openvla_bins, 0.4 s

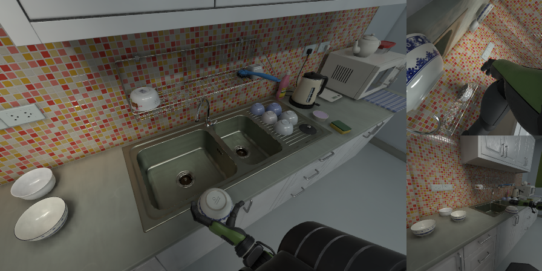R 49 223 577, -6 -74 66, -100 2 -7, 96, tips 15 -36 107, 21 130 107, 4 130 108, -12 131 104. Base. Head -29 43. Camera 702, 0 -73 -68

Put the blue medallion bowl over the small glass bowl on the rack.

115 115 137 75 113 151 255 128 128 128 128 128 128 128 128 128 128 128 128 128 128 128 128 128
